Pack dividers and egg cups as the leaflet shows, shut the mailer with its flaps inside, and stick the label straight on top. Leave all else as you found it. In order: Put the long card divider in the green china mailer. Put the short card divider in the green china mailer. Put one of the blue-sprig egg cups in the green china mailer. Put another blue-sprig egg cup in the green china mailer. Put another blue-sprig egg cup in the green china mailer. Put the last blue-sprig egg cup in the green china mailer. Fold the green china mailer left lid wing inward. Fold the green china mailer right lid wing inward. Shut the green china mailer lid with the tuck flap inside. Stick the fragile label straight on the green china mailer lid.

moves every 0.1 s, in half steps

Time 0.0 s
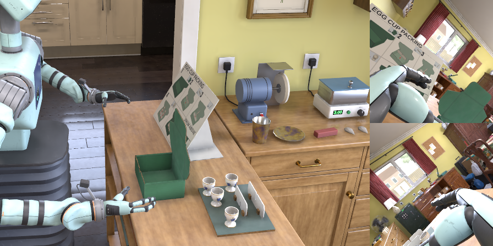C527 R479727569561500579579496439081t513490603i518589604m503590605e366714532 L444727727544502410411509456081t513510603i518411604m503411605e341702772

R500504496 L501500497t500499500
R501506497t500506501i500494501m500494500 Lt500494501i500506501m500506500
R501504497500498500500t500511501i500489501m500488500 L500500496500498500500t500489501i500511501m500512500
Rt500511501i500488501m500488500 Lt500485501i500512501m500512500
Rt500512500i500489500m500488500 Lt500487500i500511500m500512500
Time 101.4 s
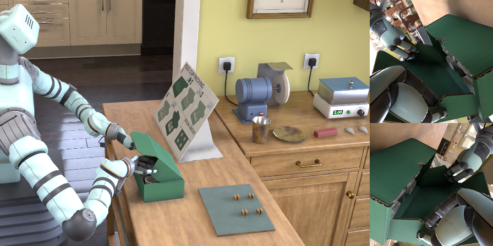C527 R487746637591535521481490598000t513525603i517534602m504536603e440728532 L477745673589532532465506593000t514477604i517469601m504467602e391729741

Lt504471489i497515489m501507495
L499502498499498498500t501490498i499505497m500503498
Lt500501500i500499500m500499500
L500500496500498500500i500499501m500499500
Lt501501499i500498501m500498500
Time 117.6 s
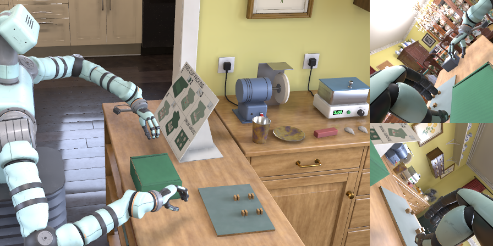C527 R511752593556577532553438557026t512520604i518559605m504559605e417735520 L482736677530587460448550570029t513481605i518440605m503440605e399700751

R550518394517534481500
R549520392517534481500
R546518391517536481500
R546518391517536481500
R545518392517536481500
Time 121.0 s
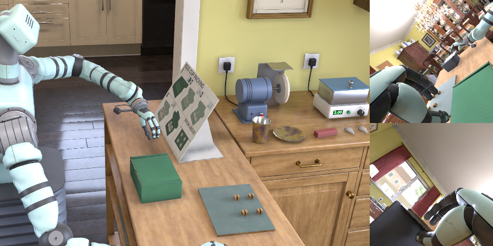C527 R543759539588547506547412503021t512523604i518556605m504556605e424741531 L482736677530587460448550570030t512482605i518439605m503440606e399700751

R497502499
hold
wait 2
Rt500505500i500496500m500496500
hold
Rt500505500i500496500m500495500
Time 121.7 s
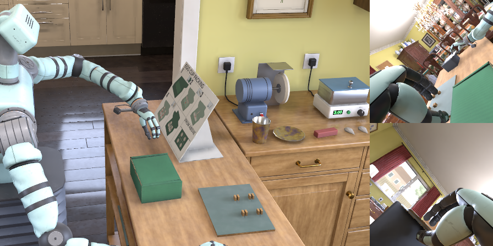C527 R543759539588547506547412503015t513526604i518553605m504553605e424741531 L482736677530587460448550570030t512482605i518439605m503440606e399700751

Rt500505500i500495500m500495500
Rt500504500m500495500
Rt500504500i500495500m500495500
Rt500504500i500495500m500495500
Rt500504500i500495500m500495500
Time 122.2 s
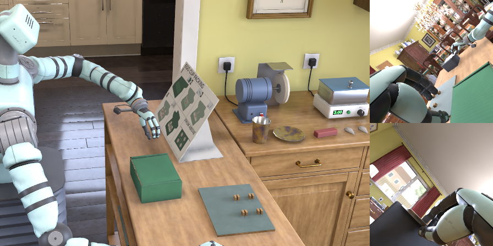C527 R543758539588547506547412503003t513531605i518547606m504547605e424741531 L482736677530587460448550570030t512482605i518439605m503440606e399700751

Rt500505500i500500499m500501500
Rt501507498i500495498m500497498
Rt503522490i499485493m500492495
R501504497t505532480i498476487m501486492
R501500497500500500500t505534477i497473484m501484491
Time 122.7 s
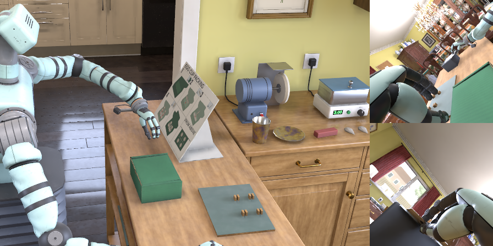C527 R543758539588546506546411503000t513536604i520545605m502547605e424741531 L482736677530587460448550570030t512482605i518439605m503440606e399700751

R499492498t505533478i495475485
R498482497t505531479i497475485
R495472496
R491464496
R489456497
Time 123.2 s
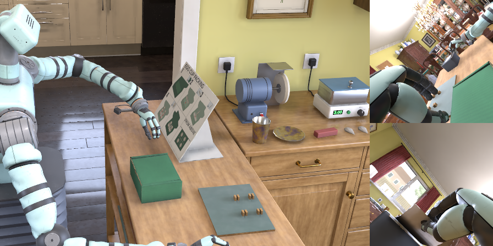C527 R543752539588547506547412504000t513538602i518544605m504545605e421741530 L482736677530587460448550570030t512482605i518439605m503440606e399700751

R492454498
R492452498
R491446496
R486440496
R486452496t505529481i497474484
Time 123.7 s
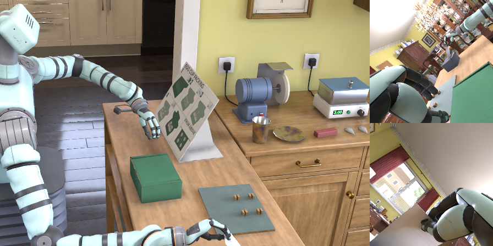C527 R540737539588547506547412504000t513539602i518545605m504545605e418743530 L482736677530587460448550570030t512482605i518439605m503440606e399700751

hold
R498498497
hold
hold
R481494539501492497500
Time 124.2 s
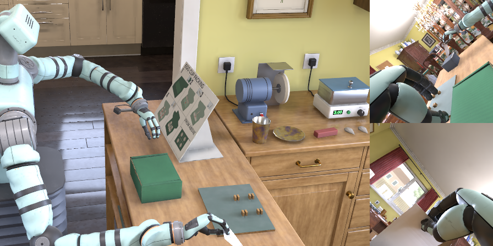C527 R539734539588547506547412504000t513539602i518545605m504545605e418744531 L482736677530587460448550570030t512482605i518439605m503440606e399700751

R461486577501484497500
R453484591501482497500
R453486591500482496500
R453488591500482496500
R453490591501482497500
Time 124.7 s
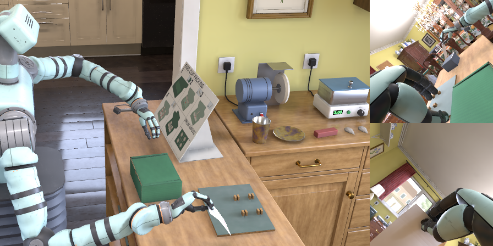C527 R527729566587544520543410511000t513539602i518545605m504545605e409752540 L482736677530587460448550570030t512482605i518439605m503440606e399700751

R453490591502482499500
R453488591502482499500
R450486590501482497500t505528482m500485491e487522546
R450486590501482497500
R450486590501482497500
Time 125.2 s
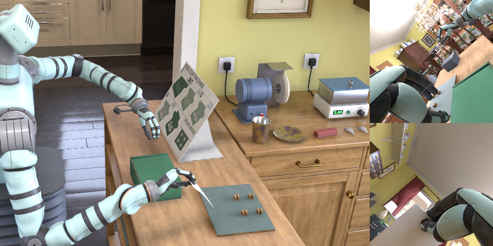C527 R515725589584543533540410517000t513539602i518545605m504545605e405757549 L482736677530587460448550570030t512482605i518439605m503440606e399700751

R449486589502482499500
R449486589500482500500
R452486589500482500500
R452486589500482500500e500506541
R452486582502482499500e502504536
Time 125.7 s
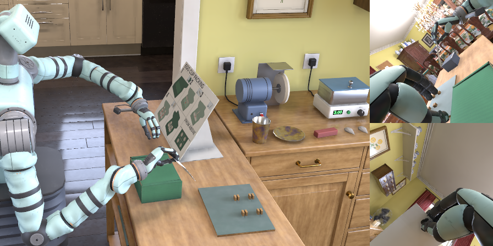C527 R502721615578543545536410523000t513539602i518545605m504545605e402760561 L482736677530587460448550570030t512482605i518439605m503440606e399700751

R468490548e502502524
R487498514500496500500e506502510
Re507500505
hold
hold
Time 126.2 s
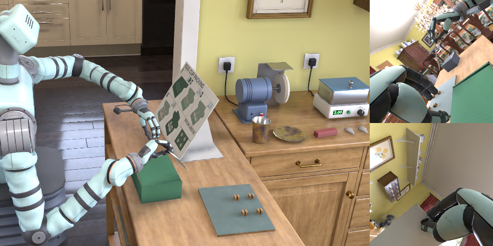C527 R498720622576542549535409524000t513539602i518545605m504545605e402760563 L482736677530587460448550570030t512482605i518439605m503440606e399700751

hold
B500503499
B499511494
B497522487
B496534482
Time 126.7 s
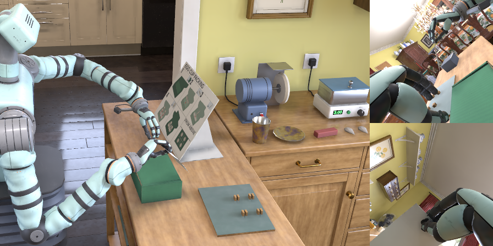C527 R496720624577543548536409523000t513539602i518545605m504545605e399760566 L482737679529587460450550571030t512482605i518439605m503440606e400700755

Rt504527483i497473483 B495545476
B494553471
B494559468
B494563465
B493565464
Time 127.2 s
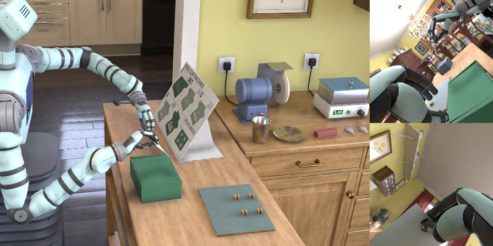C527 R485720636582542539538409519000t513538602i518544605m504545605e382760588 L477736693524587457458550576030t512482605i518439605m503440606e406699776

B493565464
B493561466
R501504493 B494556469
B495549473
L499500487 B496540478
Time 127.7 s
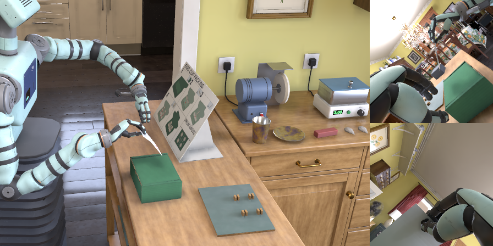C527 R474719652586542528540409515000t513538602i518544605m504545605e366760616 L473736710519587454468550580030t512482605i518439605m503440606e413699800

B496530483
B497518490
hold
hold
hold
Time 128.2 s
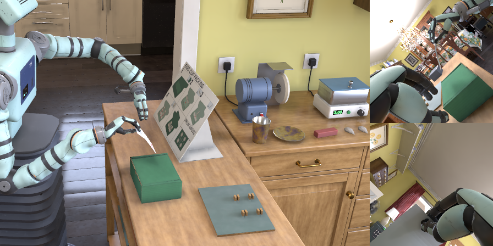C527 R470719656587542525540409513000t513538602i518544605m504545605e364760626 L471736713518587454470550582030t512482605i518439605m503440606e415700806

hold
L500500504
hold
hold
hold
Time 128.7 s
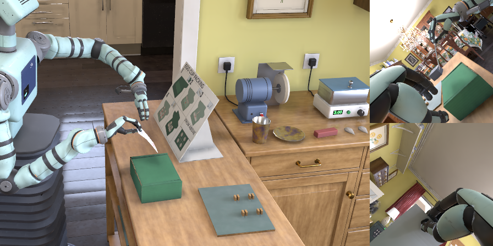C527 R470720656587542525540409513000t513538602i518544605m504545605e364760626 L471736714518587453470550581030t512482605i518439605m503440606e415700807

hold
hold
R527524499 L513500465500494500500
R552548498 L524502433499488503500
R556552494 L528504427499486503500
